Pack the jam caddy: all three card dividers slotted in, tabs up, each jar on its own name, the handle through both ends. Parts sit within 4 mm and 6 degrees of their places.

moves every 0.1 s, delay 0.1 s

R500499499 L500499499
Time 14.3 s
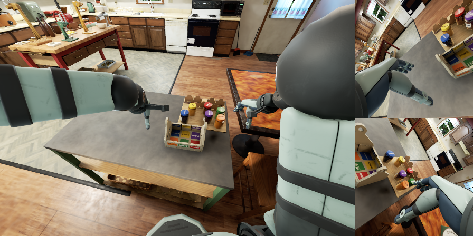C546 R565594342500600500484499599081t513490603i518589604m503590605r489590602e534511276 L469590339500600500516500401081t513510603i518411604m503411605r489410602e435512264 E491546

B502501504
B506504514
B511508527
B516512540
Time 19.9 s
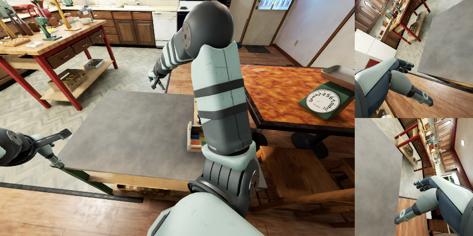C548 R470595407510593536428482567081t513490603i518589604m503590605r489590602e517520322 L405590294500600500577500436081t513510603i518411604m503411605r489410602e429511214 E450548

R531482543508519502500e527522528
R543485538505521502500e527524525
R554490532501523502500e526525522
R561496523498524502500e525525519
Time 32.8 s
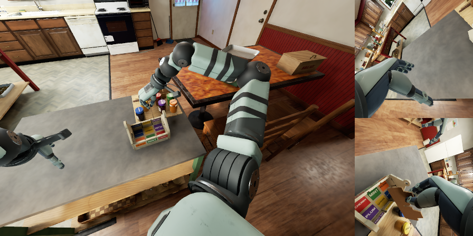C548 R467594355491596525407501462000t513533605i520544606m506544605r491536548e557550338 L405590293500600500577500436081t513510603i518411604m503411605r489410602e429511215 E450548

R502520498501499502500
R503534499501498503500
R503545499502497504500
R502549499502497505500
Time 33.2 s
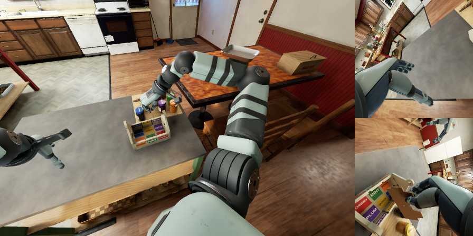C548 R468605355488596526408499460000t513533605i520544606m506544605r491536548e561559339 L405590294500600500577500436081t513510603i518411604m503411605r489410602e429511215 E450548

R502547499502498505500
R502536499502499503500
R501523498
R501511498
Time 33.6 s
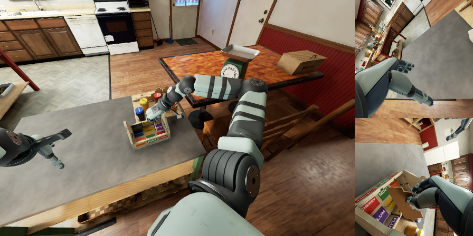C548 R468623355482594528409495458000t513533605i520544606m506544605r491536548e563566339 L405590293500600500577500436081t513510603i518411604m503411605r489410602e429511214 E450548

hold
R500499499
R500499499
R500500499500500501500
R499502499
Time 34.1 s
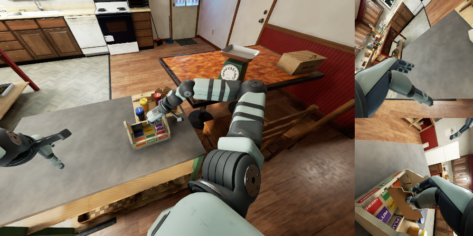C548 R468625356482594528409495458000t513533605i520544606m506544605r491536548e564566339 L405590293500600500577500436081t513510603i518411604m503411605r489410602e429511214 E450548

R498503500500501502500
R497504500500501503500
R498505500
R499502499500500501500
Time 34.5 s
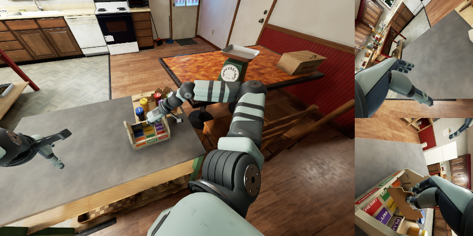C548 R467627356479594528409492459000t513533605i520544606m506544605r491536548e564567339 L405590293500600500577500436081t513510603i518411604m503411605r489410602e429511214 E450548

hold
R500499499
hold
hold
R501502498
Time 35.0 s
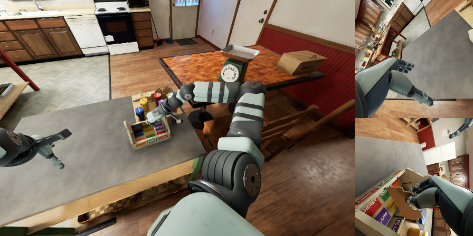C548 R467628356478594528409491459000t513533605i520544606m506544605r491536548e564567339 L405590293500600500577500436081t513510603i518411604m503411605r489410602e429511214 E450548

R501505498500501500500
R501507498
R500509499
R500513499
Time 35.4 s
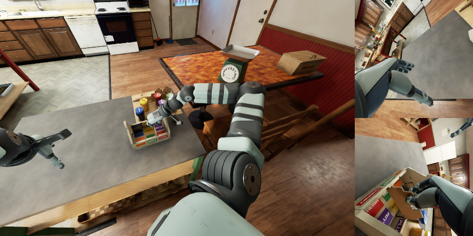C548 R467631356479594528409491460000t513533605i520544606m506544605r491536548e563568340 L405590293500600500577500436081t513510603i518411604m503411605r489410602e429511214 E450548

R500516499
R500518499
R500519499
R501515498
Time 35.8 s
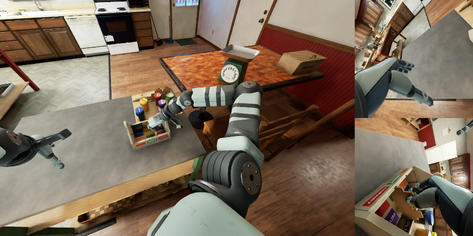C548 R467640356479594528409491460000t513533605i520544606m506544605r491536548e561569341 L405590293500600500577500436081t513510603i518411604m503411605r489410602e429511214 E450548

R501509498
R501504499
hold
hold
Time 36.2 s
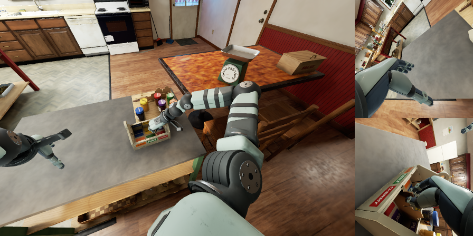C548 R467642356479594528409491460000t513533605i520544606m506544605r491536548e561569341 L405590293500600500577500436081t513510603i518411604m503411605r489410602e429511214 E450548

Rt501508498i499496499m499496498
Rt500503499i500499499m500499499
Rt500499500i500501500m500501500
hold
R500500499i500502500m500501500
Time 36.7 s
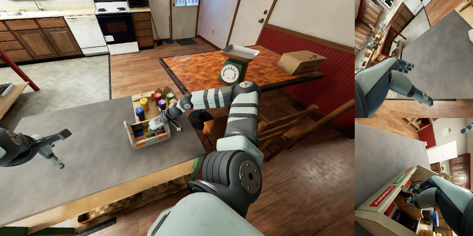C548 R467642356479594528409491460001t513531605i520544606m506545605r491536548e561569341 L405590294500600500577500436081t513510603i518411604m503411605r489410602e429511215 E450548

Rt500500499i500503500m500502500
Rt500498500i501508501m500504500
Rt500493500i501513499m500507500r500499502
Rt500493500i501516498r500499504
Rt500496500i500508499r500499505
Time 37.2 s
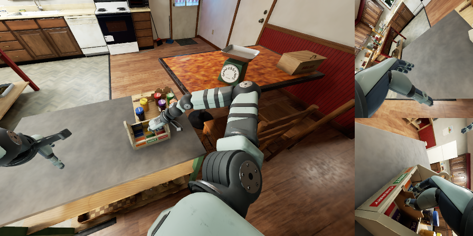C548 R467642356479594528409491460013t513526605i521553606m506551605r491535549e561569341 L405590293500600500577500436081t513510603i518411604m503411605r489410602e429511214 E450548

Rt499500500i499500499r500499505
Rt500502500r500499504
R500497498
R500491498
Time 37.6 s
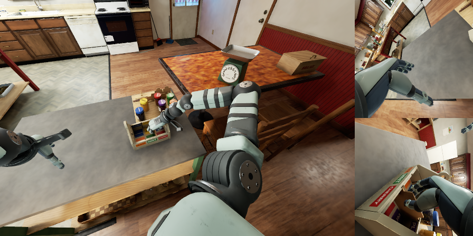C548 R467642356479594528409491460014t513526605i520553605m506552605r491534555e561569341 L405590293500600500577500436081t513510603i518411604m503411605r489410602e429511214 E450548

R500482499
R500470499
R500461499
R500455499
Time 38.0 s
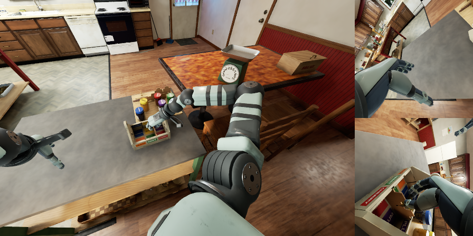C548 R467630356478593528409491460014t513526605i520553605m506552605r491534555e564568339 L405590293500600500577500436081t513510603i518411604m503411605r489410602e429511214 E450548

R500452499
R500454499
R500459499
R500469499
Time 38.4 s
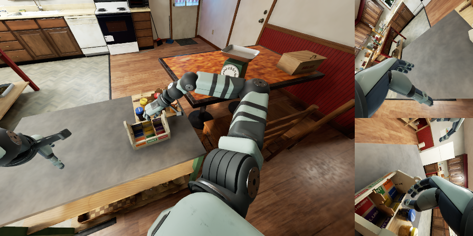C548 R467611356478593528409491460014t513526605i520553605m506552605r491534555e565564338 L405590293500600500577500436081t513510603i518411604m503411605r489410602e429511214 E450548

R500479499
R500489499
hold
hold
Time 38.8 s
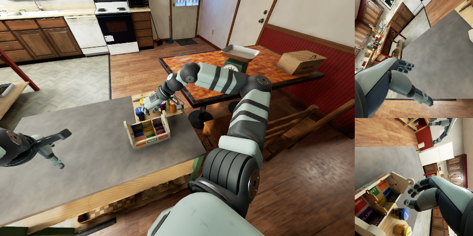C548 R467606356479594528409491460014t513526605i520553605m506552605r491534555e564562338 L405590293500600500577500436081t513510603i518411604m503411605r489410602e429511214 E450548

hold
B500499503
B500494514
B499488528
B498482542
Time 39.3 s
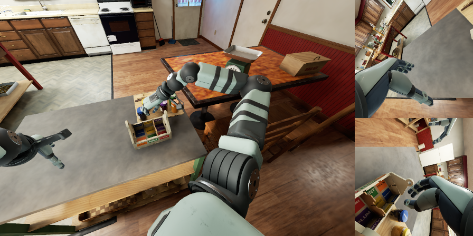C548 R467605357479594528409491460014t513526605i520553605m506552605r491534555e565562339 L405590294501600500577500436081t513510603i518411604m503411605r489410602e429511215 E450548

B498478554
B499474563
B499472568
B499471571
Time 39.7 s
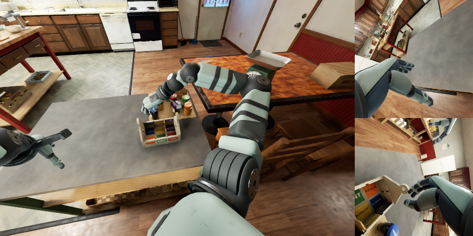C548 R467606357478594528409491460014t513526605i520553605m506552605r491534555e564562338 L405590294500600500577500436081t513510603i518411604m503411605r489410602e429511215 E450548

B499471571
B498472567
B498475560
R500498498500500500500 B499480550
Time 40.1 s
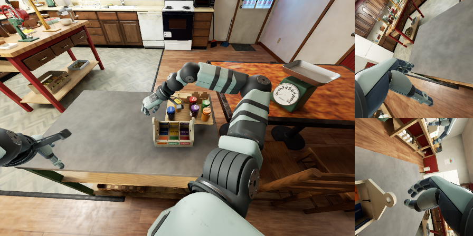C548 R467606356479594528409491460014t513526605i520553605m506552605r491534555e564562338 L405590293500600500577500436081t513510603i518411604m503411605r489410602e428511214 E450548

L500499498 B499485538
R499499498 B499490524
hold
R501499498
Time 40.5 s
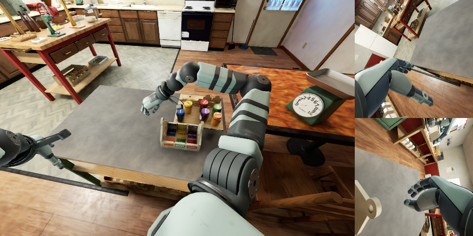C548 R467606356479594528409491460014t513526605i520553605m506552605r491534555e564561338 L405590293501600500577500436081t513510603i518411604m503411605r489410602e428511214 E450548

hold
hold
hold
hold
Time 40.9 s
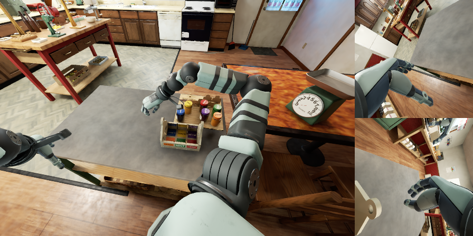C548 R467606356479594528409491460014t513526605i520553605m506552605r491534555e564562338 L405590294500600500577500436081t513510603i518411604m503411605r489410602e429511215 E450548

R507501504500505500500t500499500m500501500
R514503510500510500500
R520504516499514500500
R523505520499517500500
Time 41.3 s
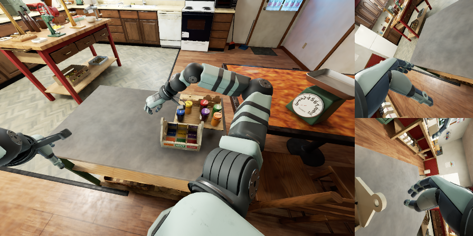C548 R472607361482594530404491472015t513526605i520553605m506553605r491534555e568566337 L405590294500600500577500436081t513510603i518411604m503411605r489410602e429511215 E450548

R525506521499518499500
R525506521499518499500
R525506521499518500500
R525506521499518500500
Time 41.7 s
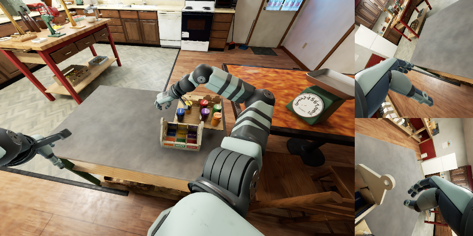C548 R484610371491595531400491499015t513525605i520553605m506553605r491534555e573575334 L405590293500600500577500436081t513510603i518411604m503411605r489410602e429511214 E450548

R525506521499518499500
R525506521499518499500
R525506522499518499500
R525506522499518500500
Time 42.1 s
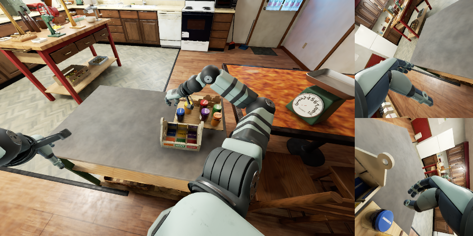C548 R495613381500595530404492527015t513525605i520553605m506553605r491534555e575581332 L405590293500600500577500436081t513510603i518411604m503411605r489410602e429511214 E450548

R525506522499518500500e503503497
R525506521499519499500
R525505521500519499500
R524505522500518500500
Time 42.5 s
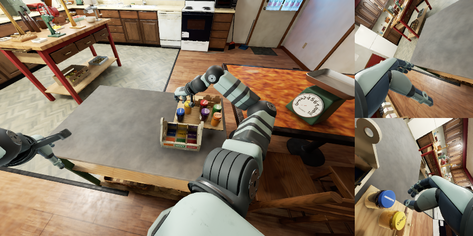C548 R507616391509596527415493553015t513525605i520553605m506553605r491534555e576583331 L405590293500600500577500436081t513510603i518411604m503411605r489410602e429511214 E450548

R525506522499518500500
R525506522499518499500
R525506522499518499500
R525506522499518499500
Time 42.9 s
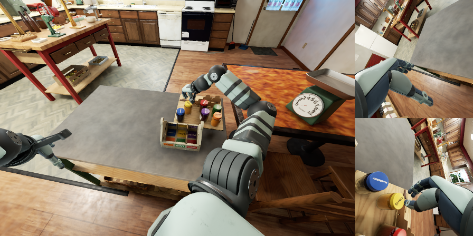C548 R518620401516596522433494574015t513525605i520553605m506553605r491534555e576582331 L405590293500600500577500436081t513510603i518411604m503411605r489410602e428511214 E450548

R525505522499518500500
R525505522499518500500
R526506522499518499500
R526506522500518499500
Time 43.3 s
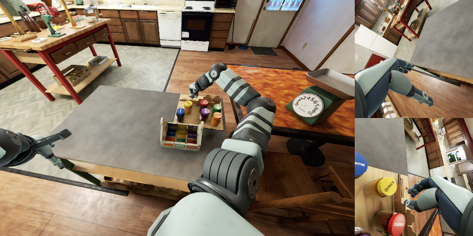C548 R530623412521597514456496590015t513525605i520553605m506553605r491534555e574578333 L405590293500600500577500436081t513510603i518411604m503411605r489410602e428511214 E450548

R525505522500518500500
R525505522499519500500
R526505522499519499500
R526506522499518499500
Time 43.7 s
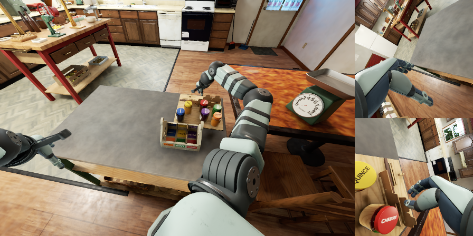C548 R541626422525597506483498598015t513525605i520553605m506553605r491534555e568570337 L405590293500600500577500436081t513510603i518411604m503411605r489410602e428511214 E450548

R526506522499518500500
R526505522499518500500
R525506520499518499500
R522509518500516499500
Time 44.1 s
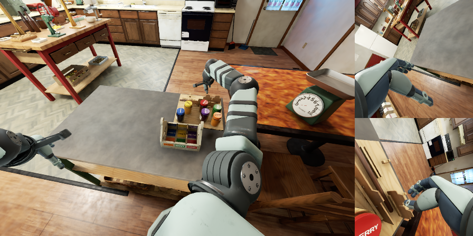C548 R552629431525597497510501600015t513525605i520553605m506553605r491534555e552565344 L405590293500600500577500436081t513510603i518411604m503411605r489410602e428511214 E450548

R513512511501509500500
R505513503501503500500
R503508498
hold
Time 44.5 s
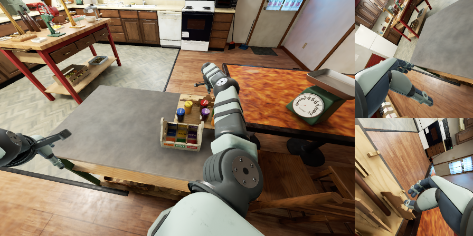C548 R556635435525597495518500598015t513525605i520553605m506553605r491534555e544569346 L405590293500600500577500436081t513510603i518411604m503411605r489410602e429511214 E450548

hold
hold
hold
hold
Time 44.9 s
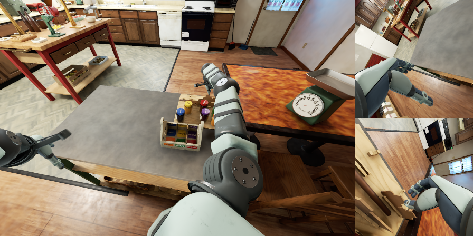C548 R556635435525597495518500598015t513525605i520553605m506553605r491534555e544569346 L405590293500600500577500436081t513510603i518411604m503411605r489410602e429511214 E450548

hold
R501498497
hold
hold
hold
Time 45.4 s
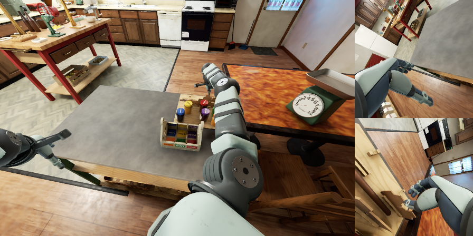C548 R556635435525597496518500598015t513525605i520553605m506553605r491534555e545569346 L405590293500600500577500436081t513510603i518411604m503411605r489410602e429511214 E450548

R499502494
R499505491500499500500
R499509492
R500512495
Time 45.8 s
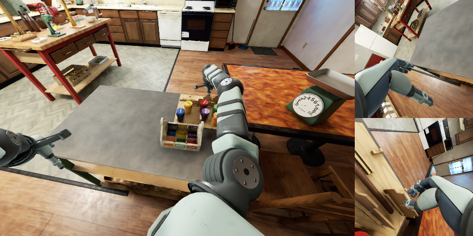C548 R555637433525597496517500599015t513525605i520553605m506553605r491534555e548569345 L405590293500600500577500436081t513510603i518411604m503411605r489410602e429511214 E450548

R499512497
R499509498
R500504498500500500500
hold
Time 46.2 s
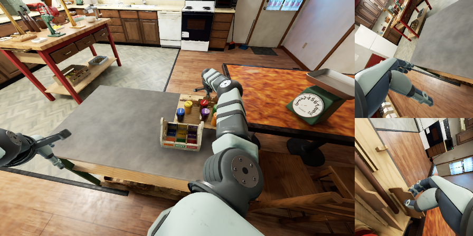C548 R555642432525597495517500599015t513525605i520553605m506553605r491534555e548571346 L405590293500600500577500436081t513510603i518411604m503411605r489410602e429511214 E450548

hold
Rt500502500i500499500m500498500
Rt500506500i500496500m500495500
hold
Rt500506500i500496500m500494500
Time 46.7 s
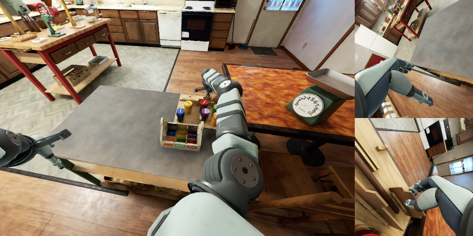C548 R555642432525597495517500599010t513528605i520551605m506551605r491534555e547571346 L405590293500600500577500436081t513510603i518411604m503411605r489410602e429511214 E450548

Rt500505500i500495500m500494500
Rt500505500m500494500
R500497498t500505500i500495500m499495500
R500489498t500501499i500495500m499500499
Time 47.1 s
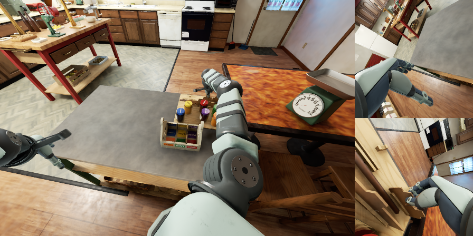C548 R555642432525597495517500599001t513532605i520546605m506545606r491534555e547571346 L405590293500600500577500436081t513510603i518411604m503411605r489410602e429511214 E450548

R499479498t500507498i500498499m499497498
R493468495500497500500t501511496i499497498m500495497r500500498
R486461492500494500500i499499498
R476460488500489500500i499497499m500494498r500500497
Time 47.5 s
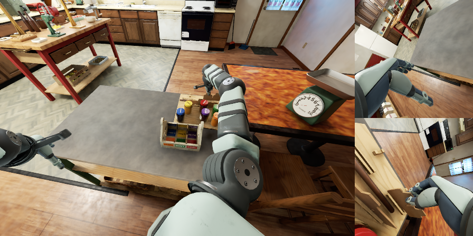C548 R553631432525597496514500599000t513534605i520545605m506545606r491534554e551564344 L405590293500600500577500436081t513510603i518411604m503411605r489410602e429511214 E450548

R467462484500485500500i499496499
R462463482500483500500m499494497r500500498
R461463482500483500500
R462463482500483500500i499495498r500500498
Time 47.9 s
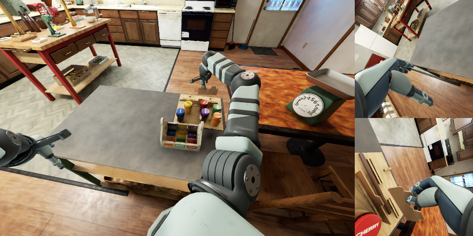C548 R538615426526597502492500600000t513534605i520546606m506545606r491534552e558559340 L405590293500600500577500436081t513510603i518411604m503411605r489410602e428511214 E450548

R462464482499483500500
R461467481499482500500e495489499
R460469478500482500500r500501498
R459476474500482500500
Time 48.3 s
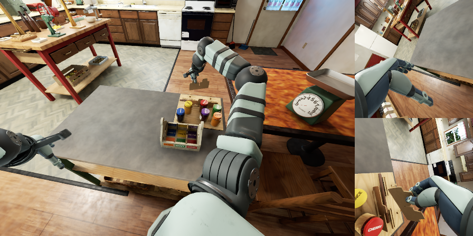C548 R521600419525596509465500594000t513534605i520546605m506544606r491534550e558554339 L405590293500600500577500436081t513510603i518411604m503411605r489410602e429511214 E450548

R458481471500482500500
R458489468500482500500
R457494466500483501500r500501499
R458497465499483501500
